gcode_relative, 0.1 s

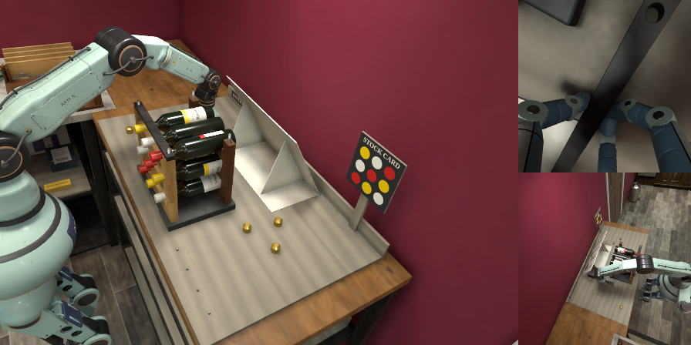R 607 200 27, 0 0 -100, 4 100 0, 12, tips 0 -25 146, 6 7 142, -4 7 143. Base. Camera 121 -854 868, 44 62 -65, 86 -50 11

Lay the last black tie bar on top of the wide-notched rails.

G91 G1 X0.0 Y0.0 Z11.0 A0.0 B0.0 C0.0 S22.4
